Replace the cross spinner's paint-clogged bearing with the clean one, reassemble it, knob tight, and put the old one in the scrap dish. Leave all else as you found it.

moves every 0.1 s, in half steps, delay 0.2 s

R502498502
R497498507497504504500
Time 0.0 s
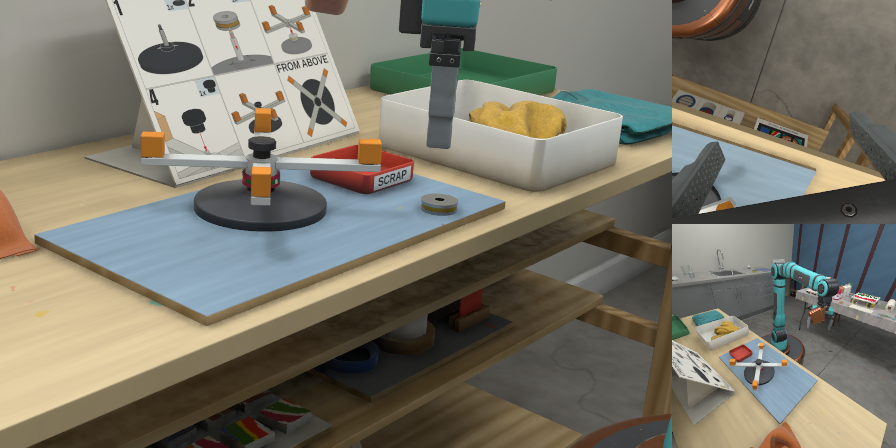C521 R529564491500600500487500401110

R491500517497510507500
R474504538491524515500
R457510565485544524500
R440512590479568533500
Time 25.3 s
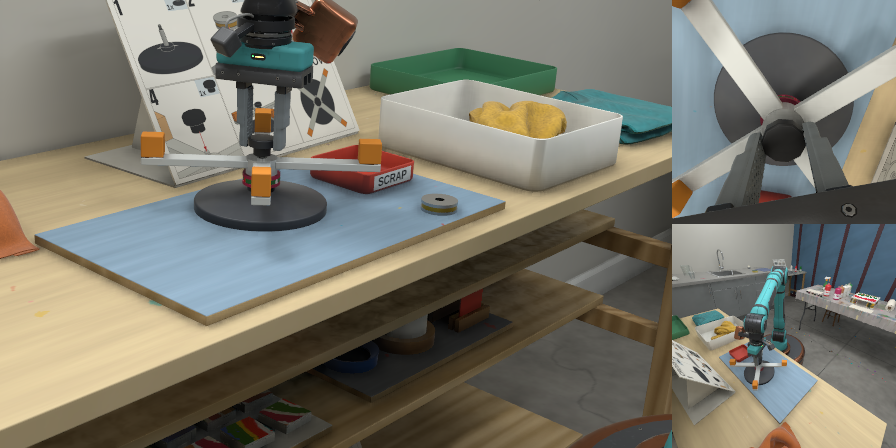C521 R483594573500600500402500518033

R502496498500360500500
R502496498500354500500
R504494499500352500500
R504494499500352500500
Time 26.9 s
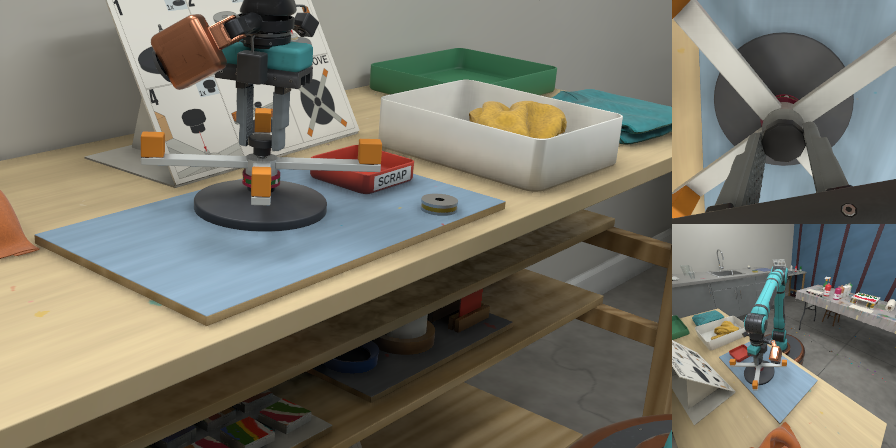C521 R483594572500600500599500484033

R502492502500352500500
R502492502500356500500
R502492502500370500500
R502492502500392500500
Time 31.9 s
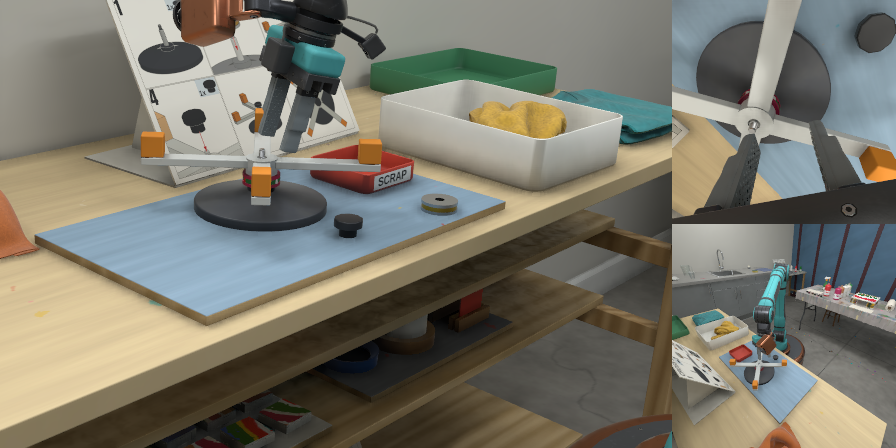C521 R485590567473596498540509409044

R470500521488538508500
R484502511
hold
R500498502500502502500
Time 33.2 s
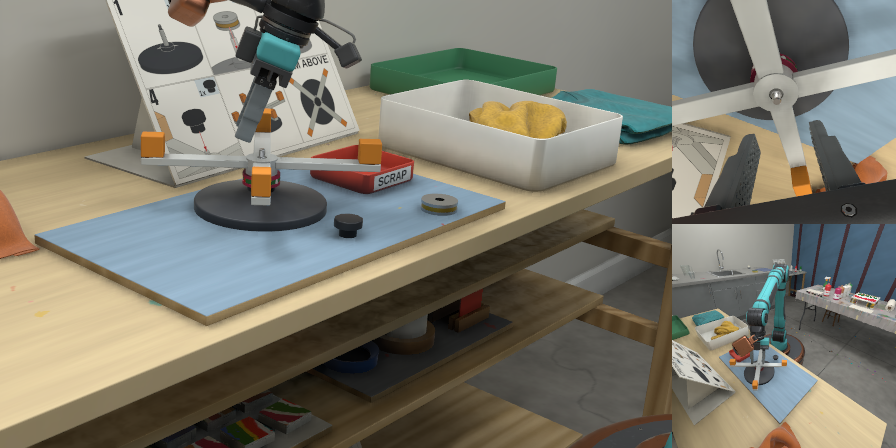C521 R476591572466594498506500400044

R486544497
R488534498
R492524498
R496514499
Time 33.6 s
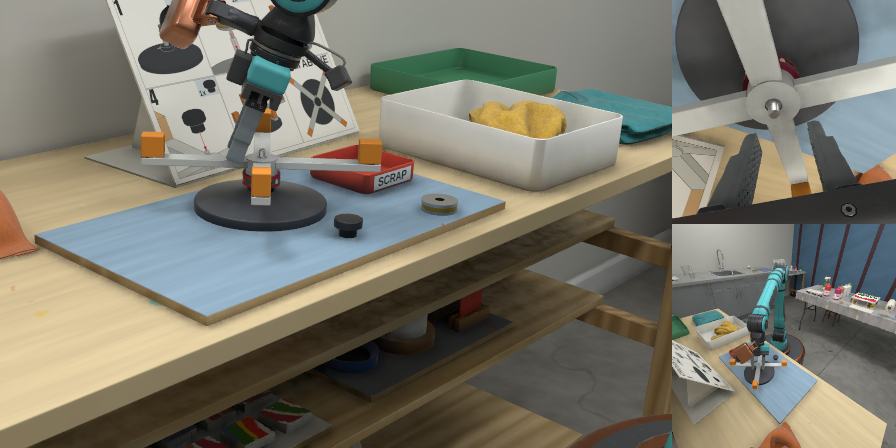C521 R474598572466594498506500400041

R498508500
hold
hold
hold
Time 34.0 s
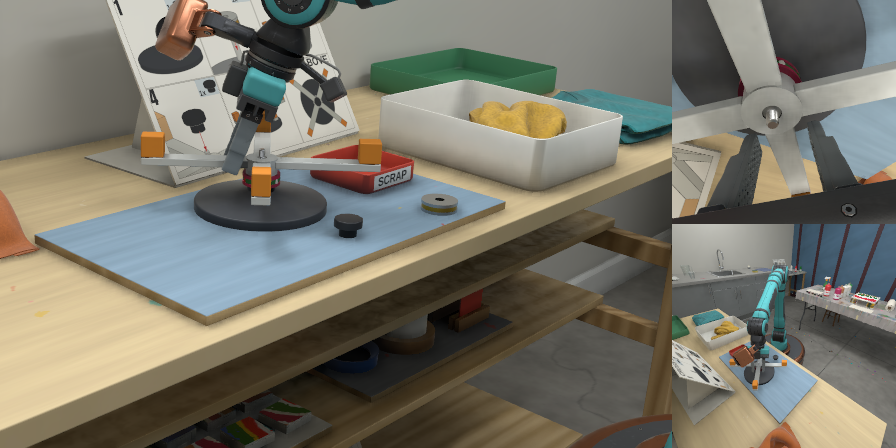C521 R473601572466594498506500400041

R502498500500500500460
R502498500500500500460
R502498500500500500471
hold
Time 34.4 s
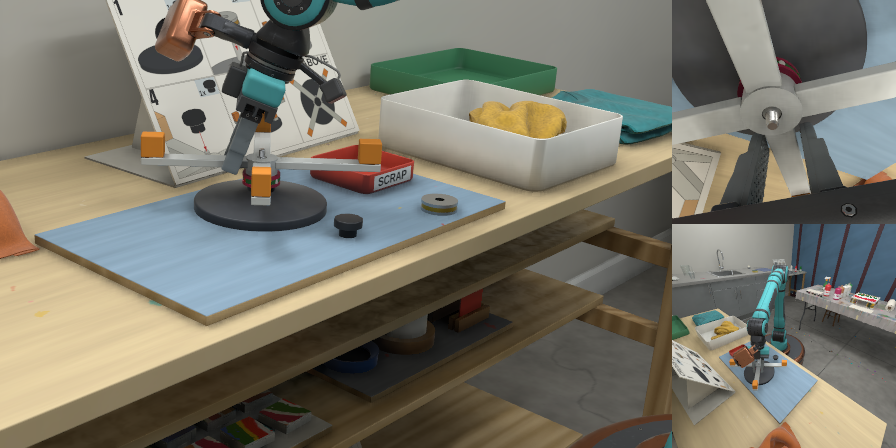C521 R473601572466594498506500400021

R502490498
R502480498
R502462498
R502442500
R499432496
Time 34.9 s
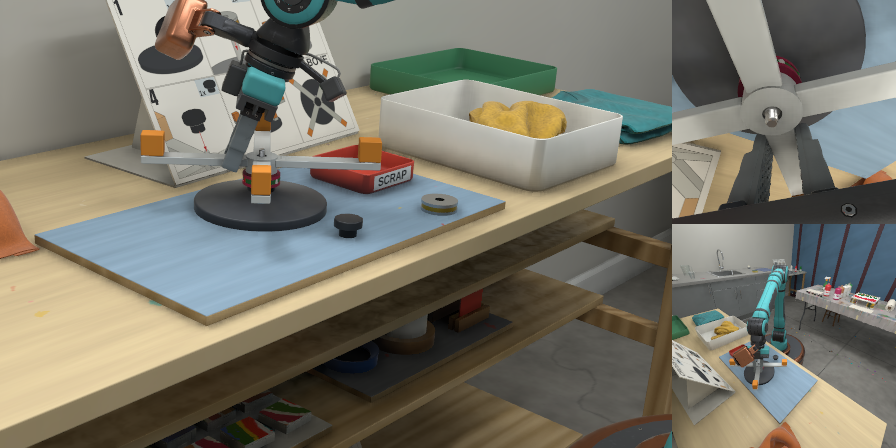C521 R473599572466594498506500400021

R494438487500498500500
R482458466500496500500
R469486439500492500500
R456512412500488498500
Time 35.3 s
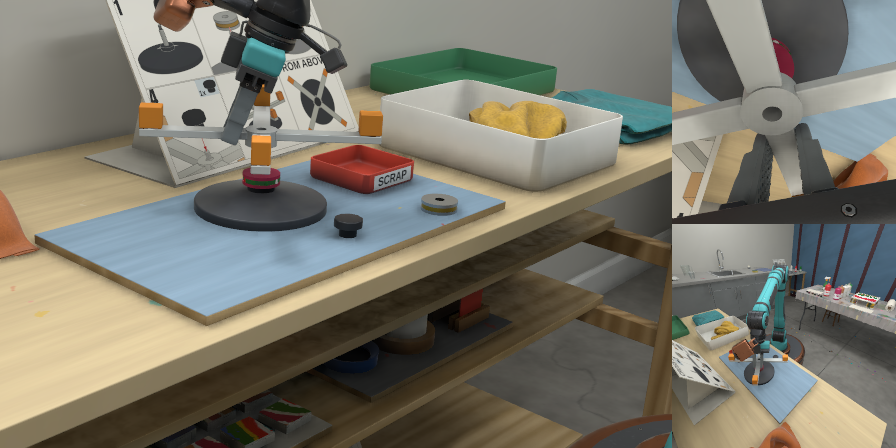C521 R472590570465594498507500400021

R445530394500484498500
R440544380500480500500
R436552376498478500500
R440554380498480502500
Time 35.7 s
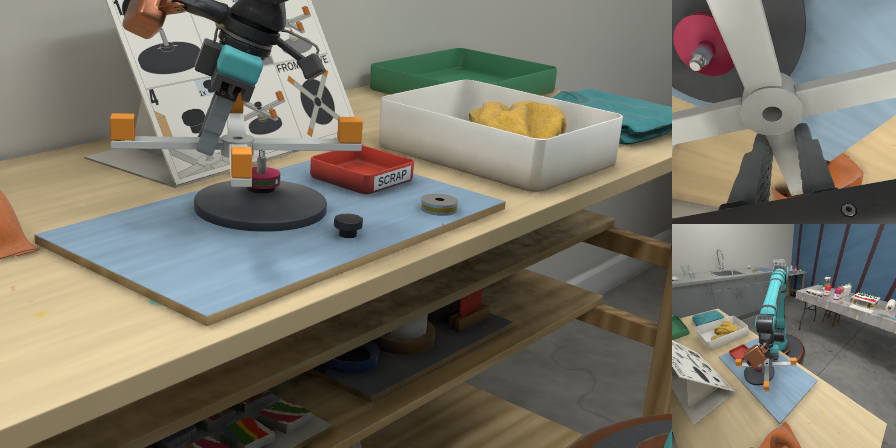C521 R463594555466594496514501401021

R446552392498482500500
R456542412498486500500
R467530437
R479518461
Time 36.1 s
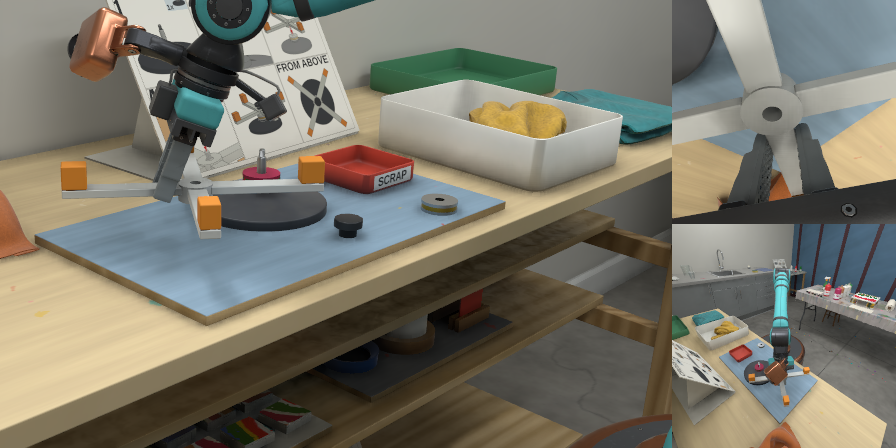C521 R454602537467594492525500403021

R491506482500498502500
hold
hold
R502496498
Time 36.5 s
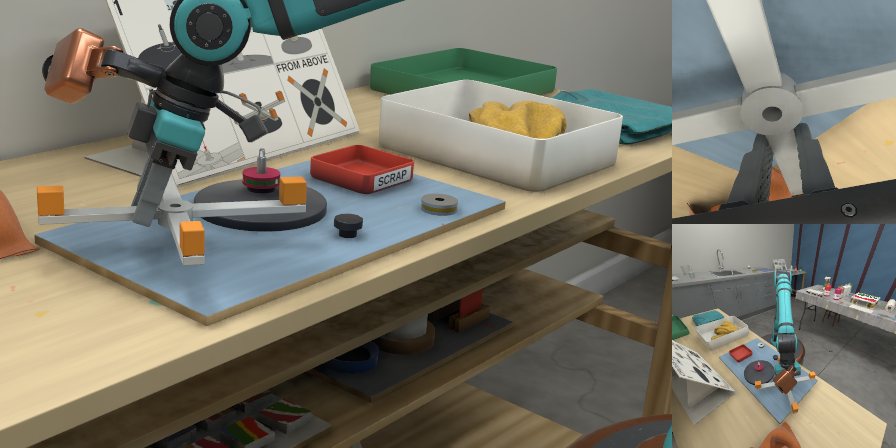C521 R451605532467594491527500404021

hold
hold
hold
R504504503
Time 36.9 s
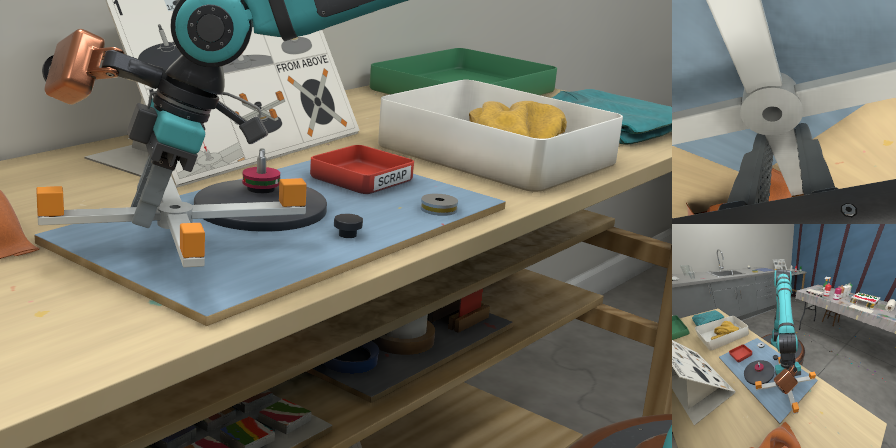C521 R451605532466594491527500404021

R504514503
R504524503
R502530502
R502530502
R502526502
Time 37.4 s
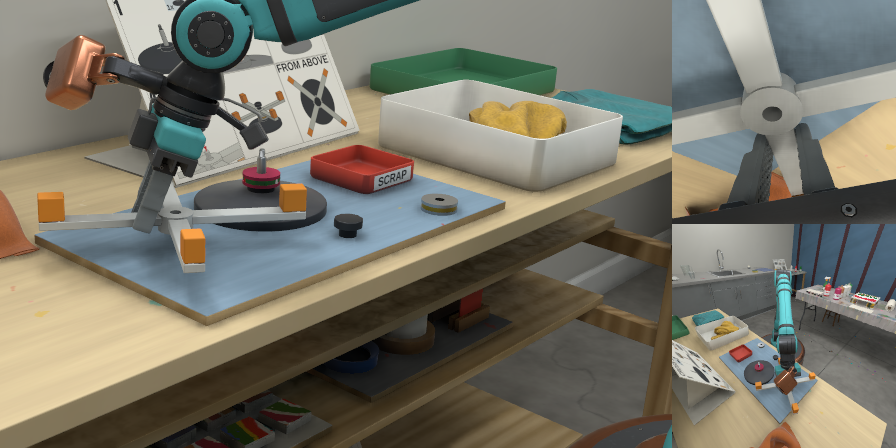C521 R451608532466594491527500404021

R504516501
hold
hold
R502496500
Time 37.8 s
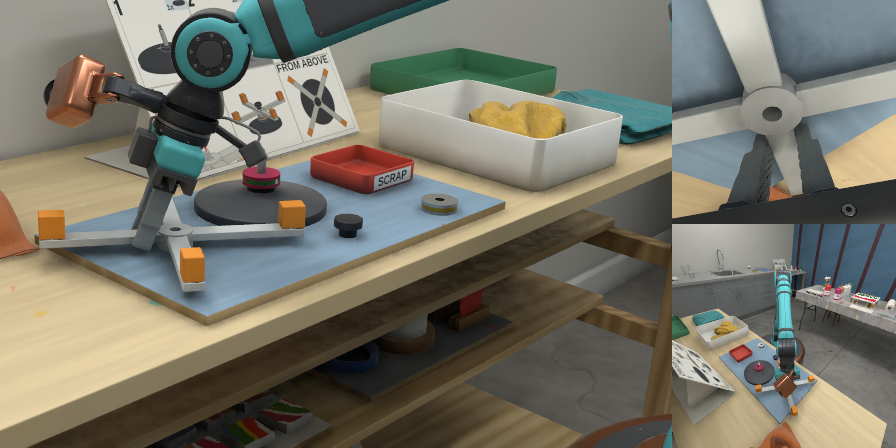C521 R451613532467594491527500404021

hold
hold
R502498500500500500512
hold
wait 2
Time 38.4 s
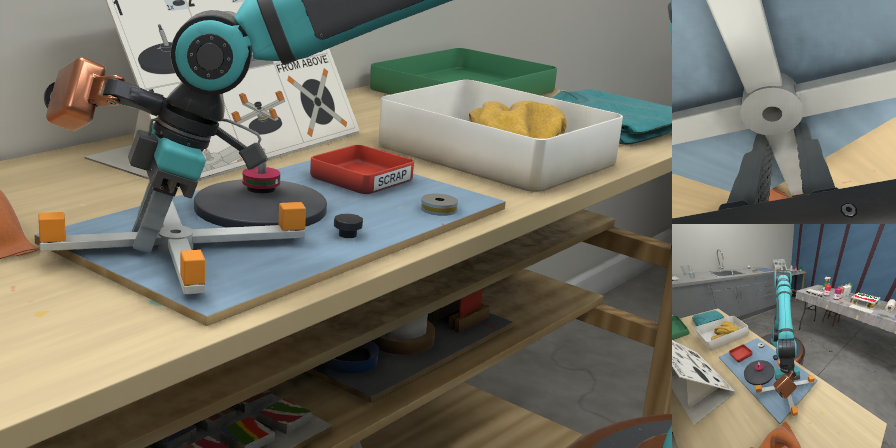C521 R451613532467594491527500404033

R504492503
R507480503
R517458507500502500500
R530432516500504500500
R548414534500512500500
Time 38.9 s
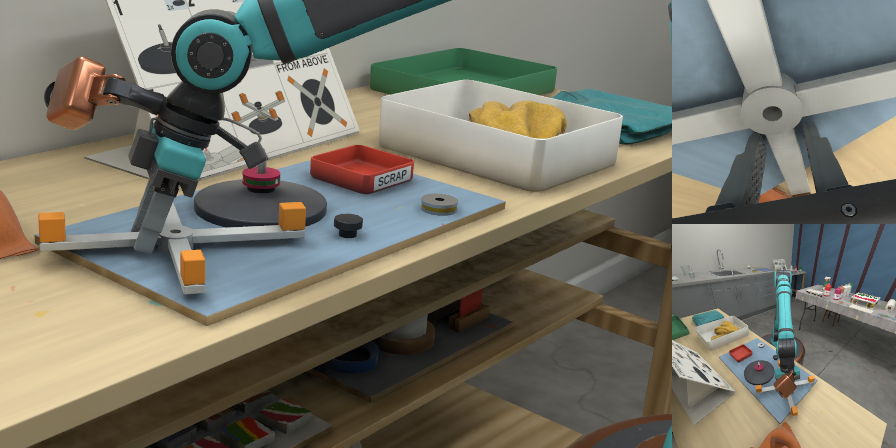C521 R452612532467594491527500404033

R568406560500520498500
R583412587500528498536
R593426608500534498500
R597444619500536500500
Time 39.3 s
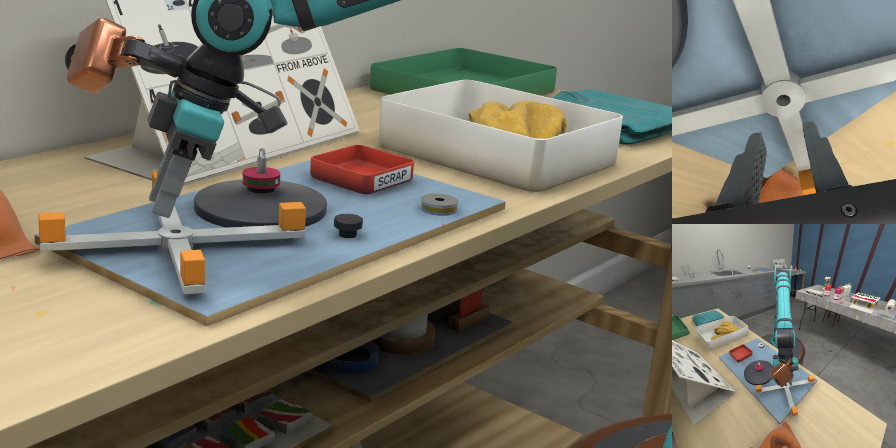C521 R459599538467594493520500402034

R600462627500538500500
R596482625502536500500
R587502617502530500500
R572516593502522500500
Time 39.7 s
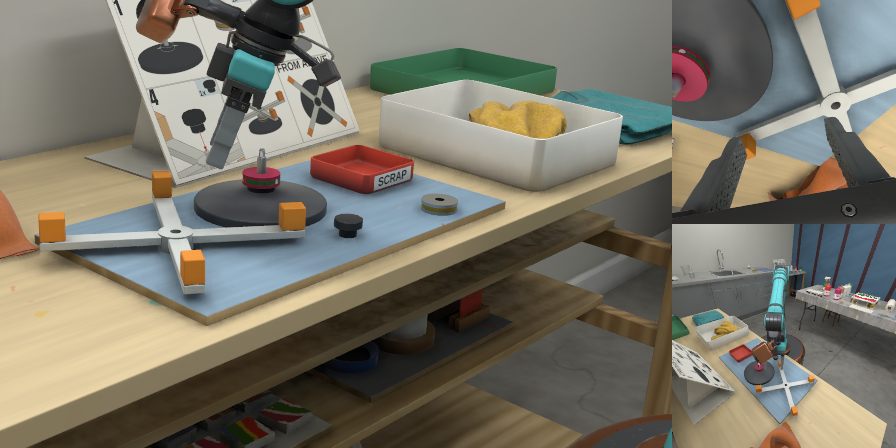C521 R474590557466594499500499400069

R549526564502514500500
R528526536
R513518517
hold
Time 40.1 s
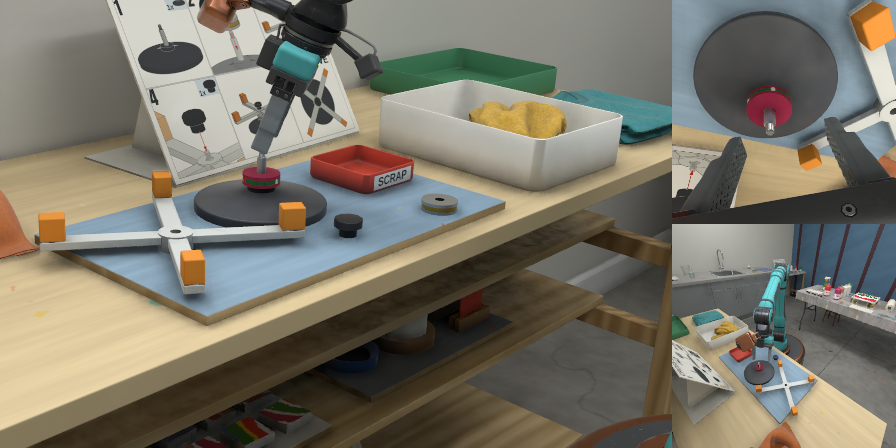C521 R485593571465594503488499401069

R504500501500502500500
hold
R502498500
hold
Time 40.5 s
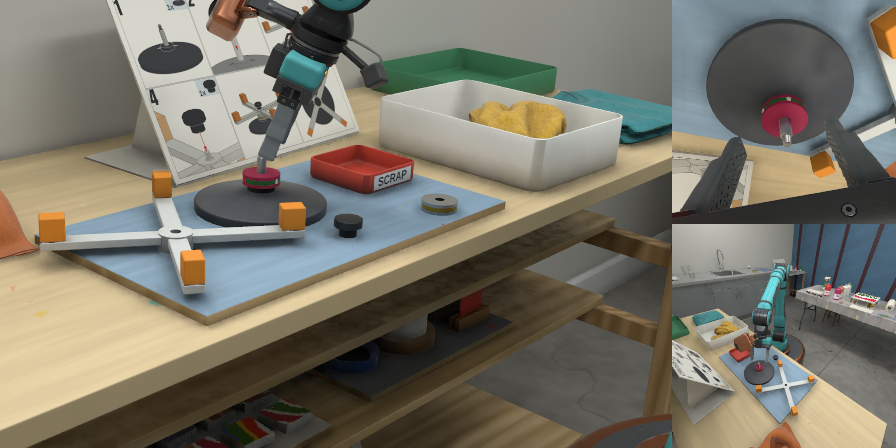C521 R486594572466594504487500401069

hold
hold
hold
R502500500
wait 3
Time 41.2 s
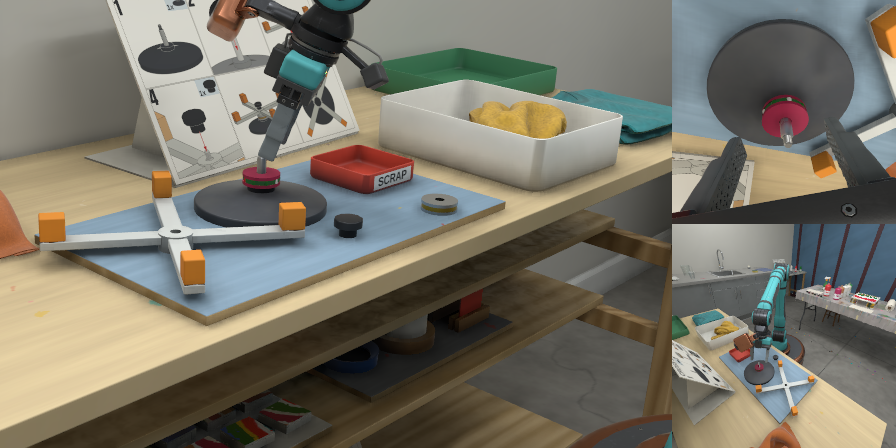C521 R486595572466594504487500401069

hold
R498506498500500500497
R494518497
R488534498
R484544499
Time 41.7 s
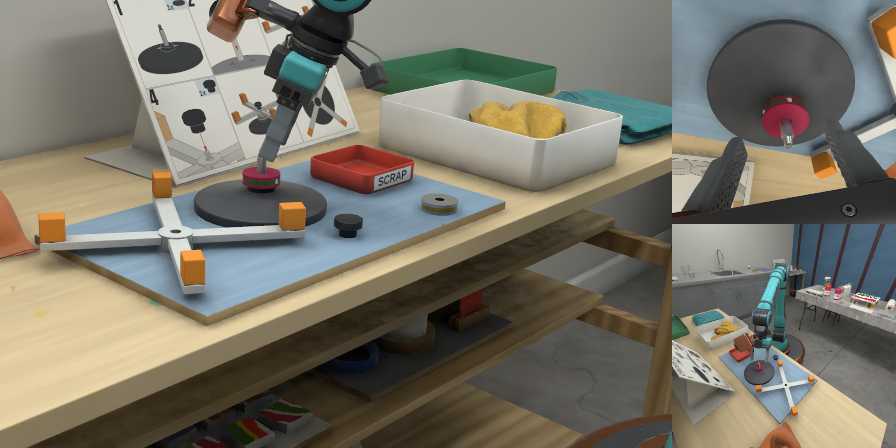C521 R486595572466594504487500401066

R485542501
R490534500
R494520501
R498510500500500500460
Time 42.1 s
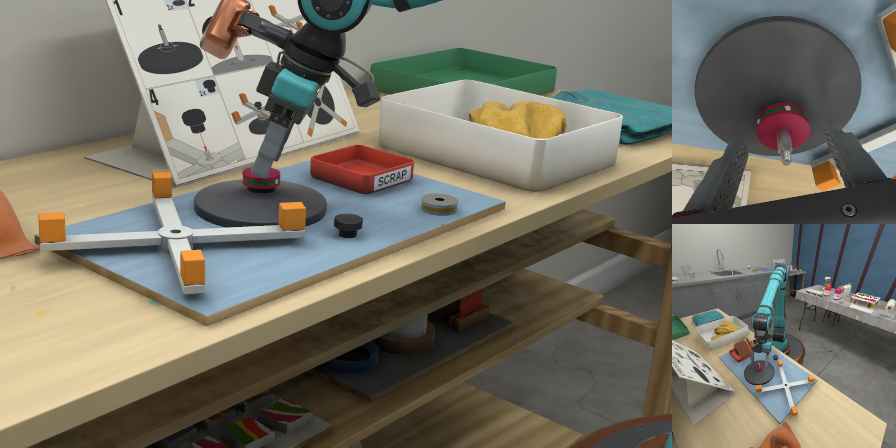C521 R483602572466594504487500401066

R500504500500500500460
R500500500500500500460
R500498500500500500490
R500496500500500500490
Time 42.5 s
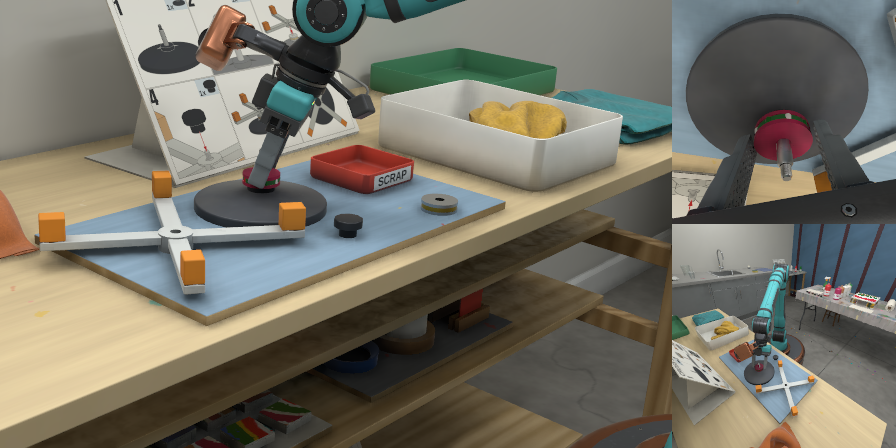C521 R483604572466594504487500401047

R502486500500500500490
R502470498
R502446498
R502428500
R506424503
